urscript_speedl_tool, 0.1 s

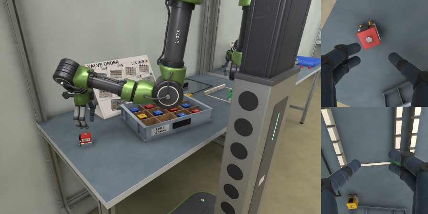R 453 360 1332, 0 100 0, 69 0 -73, 44, tips 0 -31 146, 12 30 147, -12 30 147. L -295 410 766, 1 100 1, 20 -1 98, 44, tips 0 31 146, 12 -30 147, -12 -30 146. Base. Camera 512, 0 41 91, 100 -1 0

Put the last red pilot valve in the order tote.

speedl(in_tool([0.000, 0.000, 0.000, 0.00, 0.00, 0.00]), a=5) # right
rq_move(168) # right
set_thumb([0.000, 0.000, 0.000]) # right
set_index([0.000, 0.000, 0.000]) # right
set_middle([0.000, 0.000, 0.000]) # right
speedl(in_tool([0.005, -0.006, 0.000, 0.00, 0.00, 0.00]), a=5) # left
rq_move(168) # left
set_thumb([0.000, 0.000, 0.000]) # left
set_index([0.000, 0.000, 0.000]) # left
set_middle([0.000, 0.000, 0.000]) # left
set_base([0.000, 0.000, 0.00])
